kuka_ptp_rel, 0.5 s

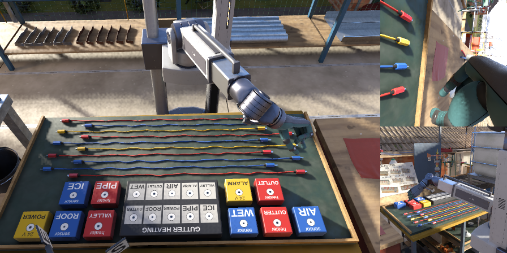R joints -16 100 115 49 -76 -127, 664 320 146, 60 38 -70, -56 83 -4, 8, tips 15 29 122, 15 66 123, 6 36 87, -8 32 78, -18 32 71. Torso joints 575. Base. Camera 1138 -62 849, -64 4 -77, 7 100 0

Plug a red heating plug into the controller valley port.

PTP_REL {A1 0.78, A2 -7.02, A3 47.8, A4 8.68, A5 -8.35, A6 -22.02}
